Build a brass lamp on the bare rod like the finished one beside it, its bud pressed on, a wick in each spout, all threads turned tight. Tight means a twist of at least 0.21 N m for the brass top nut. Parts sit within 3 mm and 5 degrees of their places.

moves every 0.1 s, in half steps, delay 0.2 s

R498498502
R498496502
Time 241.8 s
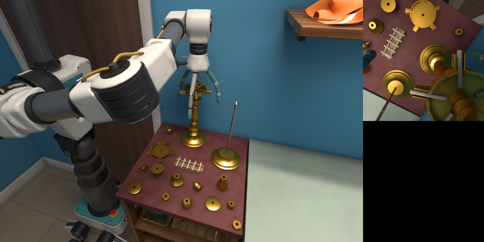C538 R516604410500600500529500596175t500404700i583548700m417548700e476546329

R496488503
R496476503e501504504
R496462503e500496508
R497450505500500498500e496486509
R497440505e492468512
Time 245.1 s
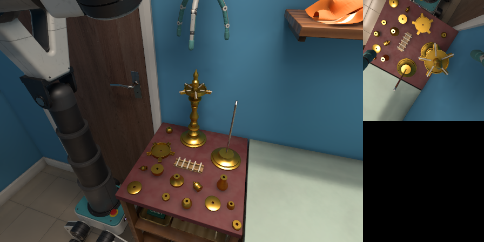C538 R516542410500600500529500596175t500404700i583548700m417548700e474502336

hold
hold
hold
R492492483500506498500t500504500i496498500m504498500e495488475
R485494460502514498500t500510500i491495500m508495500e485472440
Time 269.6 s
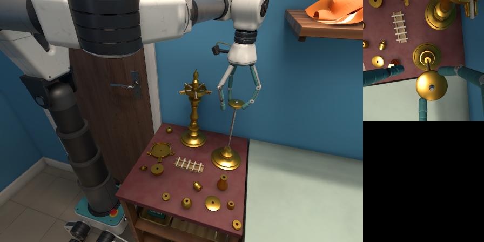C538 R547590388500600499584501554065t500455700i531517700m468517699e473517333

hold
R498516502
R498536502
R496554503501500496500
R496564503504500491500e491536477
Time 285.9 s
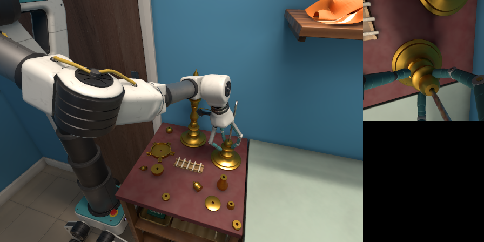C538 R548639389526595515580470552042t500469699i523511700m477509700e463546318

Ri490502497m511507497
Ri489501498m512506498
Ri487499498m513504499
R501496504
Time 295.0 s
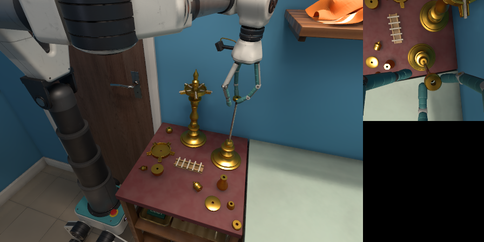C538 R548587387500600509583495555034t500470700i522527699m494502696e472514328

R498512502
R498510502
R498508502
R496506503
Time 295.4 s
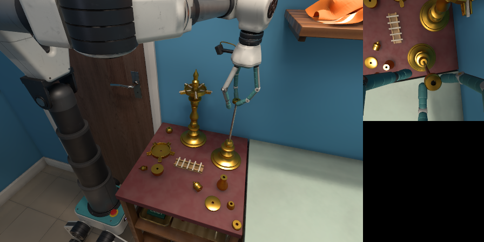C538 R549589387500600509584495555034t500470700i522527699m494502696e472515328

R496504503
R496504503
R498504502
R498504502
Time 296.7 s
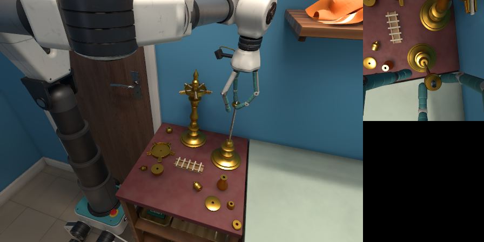C538 R549592387500600509584495555034t500470700i522527699m494502696e472516328

R498518502
R498538502
R496560503500500492500
R495570503501502485500
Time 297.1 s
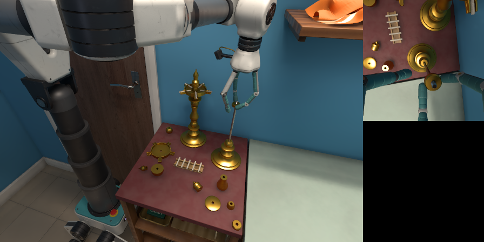C538 R549593387500600509584495555034t500470700i522527699m494502696e472516328

R492574502501502477500
R490576502502502473500e481544451
R490578502504502471500e479544449
R491578504504502471500
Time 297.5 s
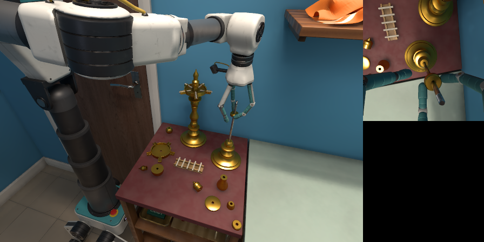C538 R549604386508599509583489554034t500470700i522527699m494502696e471522324

R491580504504502472500
R491582504503502475500
R493588504502502481500
R493594504
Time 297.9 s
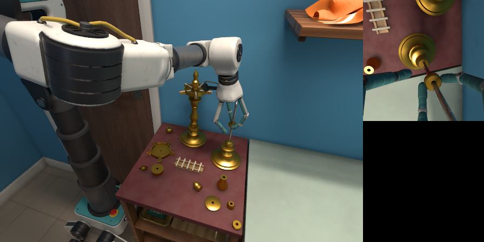C538 R549616387523597510581475553034t500470700i522527699m495501696e467529317

R495588503
R496574503
R498548502
hold
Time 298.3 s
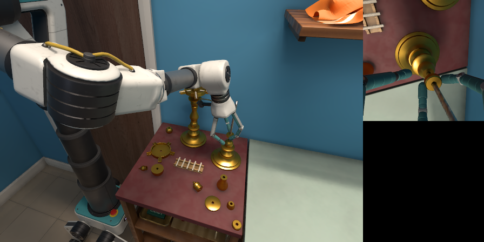C538 R548630387529595511580470552034t500470700i521528699m495501696e464538315

hold
hold
hold
R496500503i494495499m493505503
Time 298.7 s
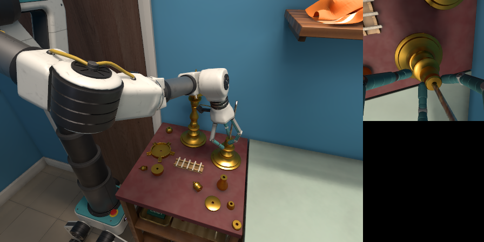C538 R548635387529595511580469552034t500470700i521528699m495501695e464542317

R494498499i500500501m500500501e499496494
R482492492t500499500i501500500m500501500e496490480
R467484480t500498500i502501500m503500499
R451474471t500497500i502500499m500501499
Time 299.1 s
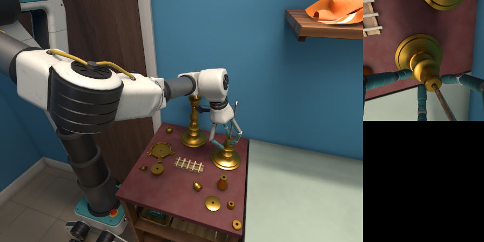C538 R548635387529595511580469552037t500470700i522528699m491502697e463542317

R441468461t500499500
R438468460t500501500
R442470465t500502500i502495501m492505502
R459480478t500502500i502491501m486509503
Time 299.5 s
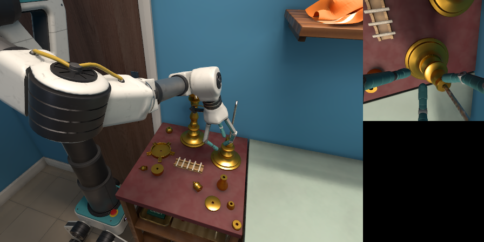C538 R541632382529595511580469552039t500468700i524529699m493503696e461540309

Ri501490501m485510503
R489494498i499492500m489507502
Ri499495500
Ri499497500
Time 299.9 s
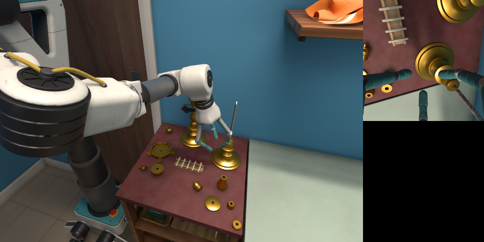C538 R535629378529595511580469552045t500470700i526519700m479512699e457538301

Rm499501500
R500500500i500499500
R508510482496500509500i500499500
R517524455492500518500
R532544418487500533500
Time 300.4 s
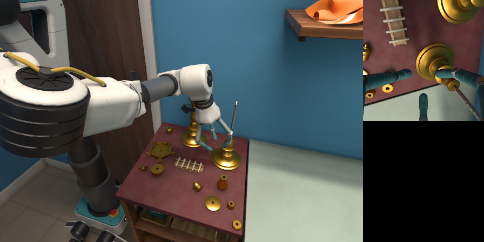C538 R535629378529595511580469552046t500470700i525516700m475514699e457538301

R540560391483500545500
R537560394484500542500
R528552412489500535500
R513534446
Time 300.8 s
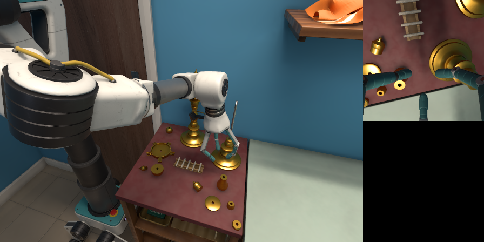C538 R538635367516599505583484553046t500470700i526515700m475515699e460537305

hold
R500506490496500503500
hold
R498498500
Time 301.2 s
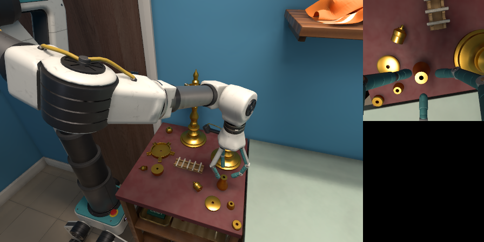C538 R541642355500600501584499554046t500470700i525515700m475515699e463539313

hold
R498500502t500503500i497498500m502499500
R498512500t500506500i495497500m504498500e504502509
R498528502
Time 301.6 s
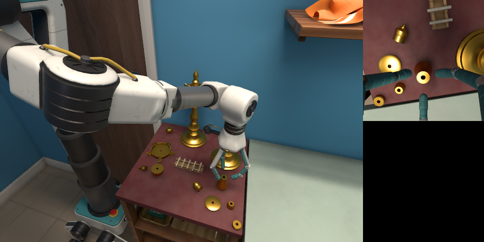C538 R541642355500600500584500554046t500470700i525515700m475515699e463539314

R498538502t500503499i497498499
R498542502t500508498i490494497m509494498
R498530500t500501500i500499500m501499500
Rt500499501i502501501
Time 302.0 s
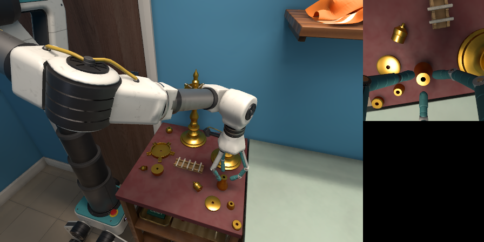C538 R541646355500600500584500554036t500476700i521512700m479513699e464540315

hold
R496500503t500498500
hold
hold
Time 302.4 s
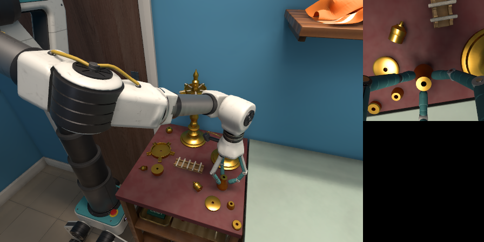C538 R541650354500600500584500554033t500477700i520511699m480511699e463542317

Rt500503500i497499500m502499500
R498498502t500505500i496498500m504498500
Ri496498500
Rt500505500i496497500m504498500
Rt500505500i496497500m504498500
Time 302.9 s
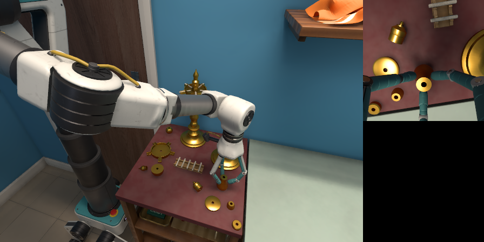C538 R540650354500600500584500554027t500480699i517510699m482510699e463542317

Rt500505500i496497500
Rt500499500i499500500m504498500
Rt500502499i498499499m501499499
Rt500508497i490494496m509495497
Rt500515495i483490493m515491494
R498494502t500513496i484491494m514492495
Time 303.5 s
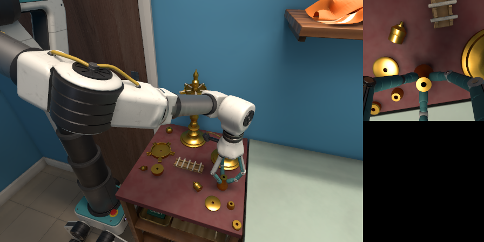C538 R541650354500600500584500554020t500483699i515508700m486508699e463542317

R499478504
R499456506t500511497
R501414516t500512496i485490494m515491494
R503378526t500511497i486490495m514491495e512436481
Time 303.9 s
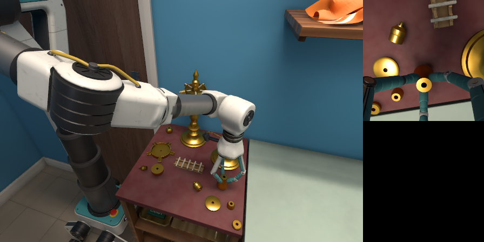C538 R540649354500600500584500554017t500485699i513508699m487508699e463542317

R508346537t500513496i484489494m516490494e518420486
R509334545t500514495i481488492m517489492e522414497
R510336549500500502500t500516494i479488491m519488491e520418506
R508344547e519422512
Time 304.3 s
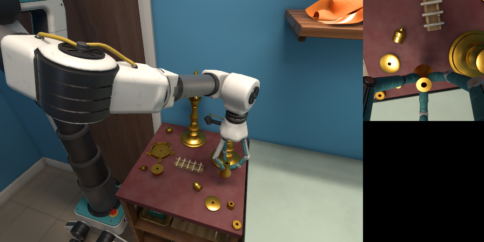C538 R542631358501600500584500554017t500485699i514508700m487508699e465534313

R509360543m519488492e516434517
R506376538e517442521
R507386535e515446523
R507392535e514448526
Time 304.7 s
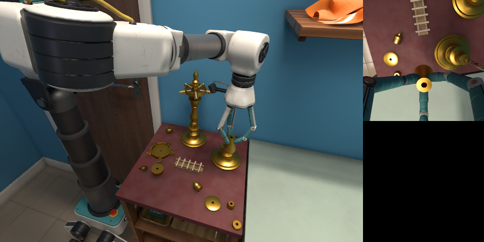C538 R543608365500600500584500554017t500486699i513508699m488508699e467522314

R510392539e515444532
R511390545
R514388556
R516388566
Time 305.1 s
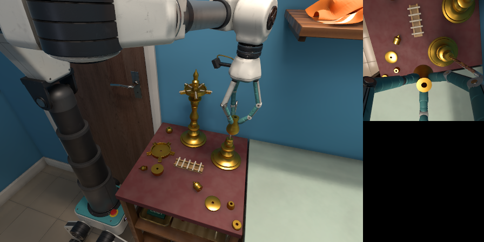C538 R545592370500600500584500554017t500486699i513508699m488508699e469513317

R515406570
R514430568
R513458561
R511474553
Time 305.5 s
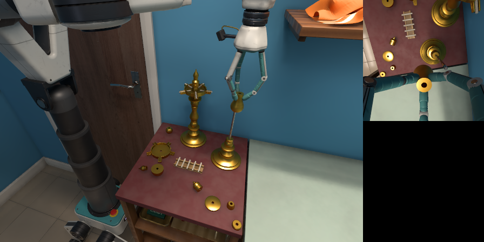C538 R548576380499600500584500554017t500486699i513508699m488508699e472505326

R510488547
R507494542
R504498530500500498500
hold
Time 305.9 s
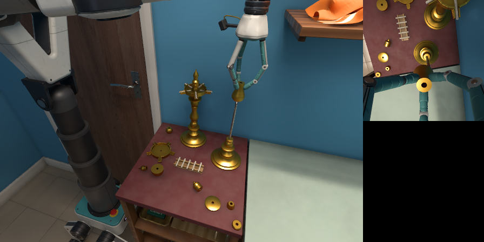C538 R550572388499600500584501554017t500486699i513508699m488508699e473503335

R500498508
hold
hold
hold
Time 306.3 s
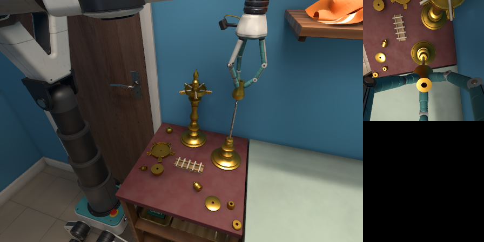C538 R551573390500600500584500554017t500486699i513508699m488508699e474503338

R496500503502500500500
R494504501504500497500e499498488
R496508499
R496510499
R496510501
R496510503t500515495i479487490m519487491
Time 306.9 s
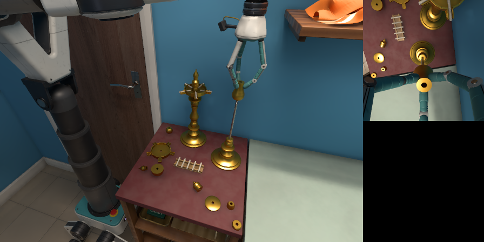C538 R550574390501600501584499554017t500486699i513508699m488508699e474503337

R497510505
R496510503
R496510503
R496510503
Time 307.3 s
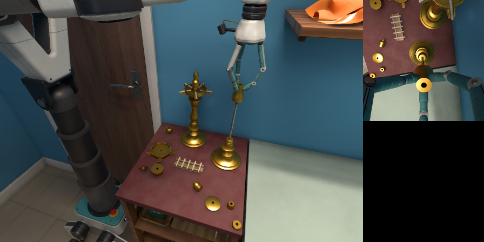C538 R550576390501600502584498554017t500486699i513508699m487508699e474504336

R496510503
R497510505
R499510504
R499510504
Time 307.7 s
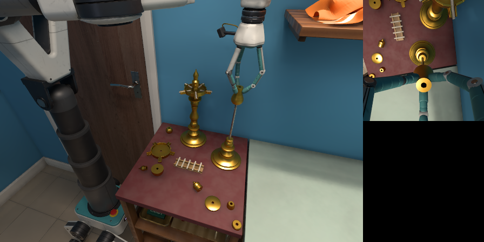C538 R550578390501600502584498554017t500486699i513508699m487507699e474505336

hold
hold
hold
R496496503
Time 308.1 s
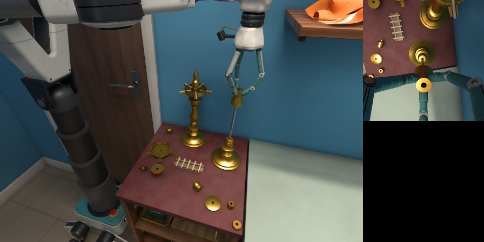C538 R550580390501600502584498554017t500486699i513508699m487507699e474507336

hold
Rt500515495i480487491
R496500503
R496522503
R496548503
R498578502
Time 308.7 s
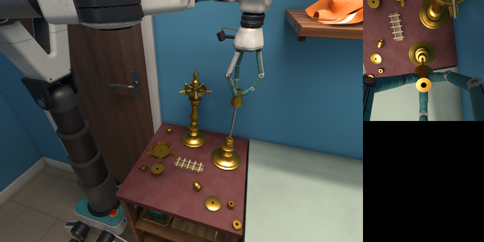C538 R550580390501600502584498554017t500485699i513507699m487507699e474507336

R498598502
R498610502e498560511
R496614503e499562516
R496616503e498564521
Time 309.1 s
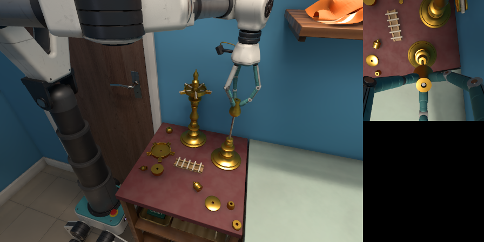C538 R550593390501600502584498554017t500485699i513507699m487507699e474513336

R496614503e497562523
R496600501
R496580503
R496548503
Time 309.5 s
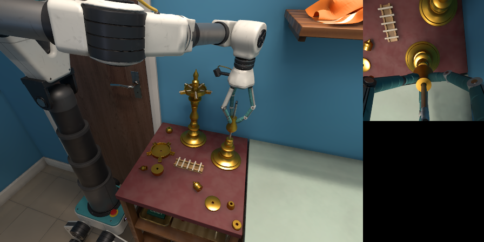C538 R550611390501600502584499554017t500485699i513507699m487507699e474522338

R496524503
hold
hold
hold
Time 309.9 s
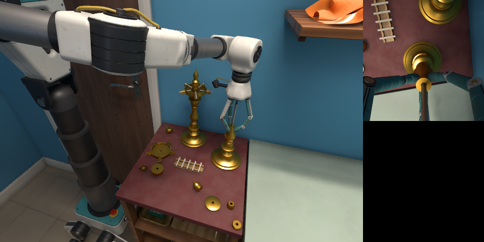C538 R550620390501600502584498554017t500485699i513507699m487507699e473528340

Rt500511497i485490494m515490494
R498492500t500504499i495497498m505497498
R496480501500498500500t500499500i501500500m499500500
R493466497t500499500i501501500m499501500
R485446489500496500500t500498500i501501500m499501500
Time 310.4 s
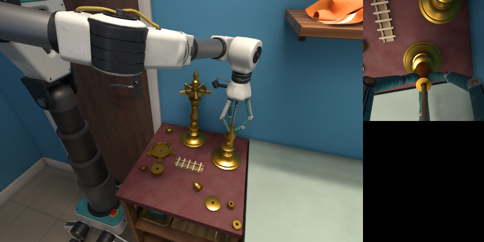C538 R550620390501600502584498554018t500485699i514508699m487508699e473528340

R475434477500494500500t500498499i501501499m499500499
R461430453500490500500t500494500i504502500m496502500e490456416
R450434429498486502500t500492500i507504500m493504500
R446456397498484502500
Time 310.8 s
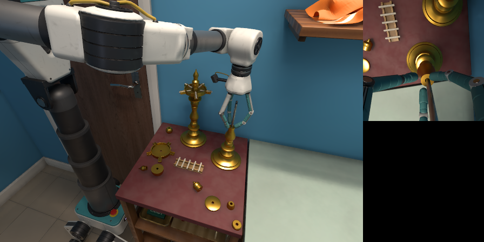C538 R548612388501600502583498556023t500482699i516509699m485509699e473525335

R447486374498482502500
R461528363498482502500e456508391
R477560364500484502500e459526413
R494588373498484502500e465538440
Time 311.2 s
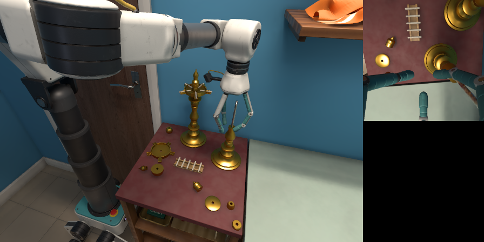C538 R541606372501600501578499563038t500475699i522513699m478513699e469519317

R505604378498486500500
R514610383498486500500
R518614384498486500500
R521612385498486500500
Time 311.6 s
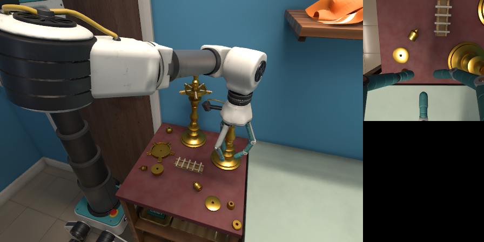C538 R540619351500600501572499569039t500475699i523513699m478513699e463524305

R523612385498484498500
R525612386498484498500
R524610393498484498500e504560550
R517598417498486498500
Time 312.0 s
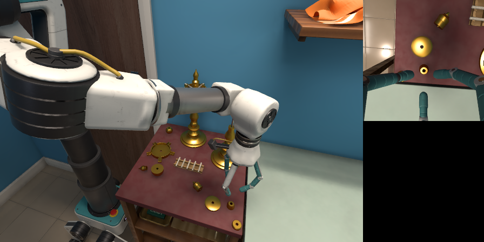C538 R543637333499600501567500574039t500475699i523513699m478513699e461534305

R510580443
R504550471498494498500
hold
hold
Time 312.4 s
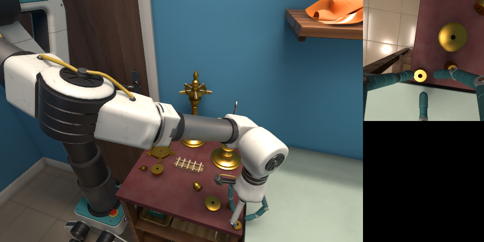C538 R546653320499600500561500579039t500475699i523513699m478513699e461542312

hold
hold
hold
hold
hold
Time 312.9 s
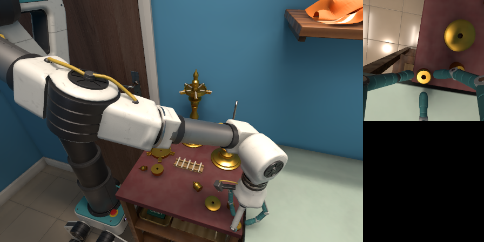C538 R547655319500600500561500579039t500475699i523513699m478513699e462545315

hold
R496494501
hold
hold
R496496503
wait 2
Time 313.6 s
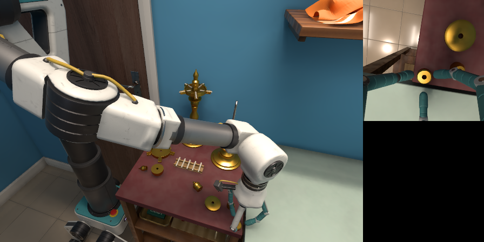C538 R546655319500600500561500579039t500475699i523513699m478513699e462545315

R495508505
R495520505
R495530505
R497530505
R497520505500500498500
hold
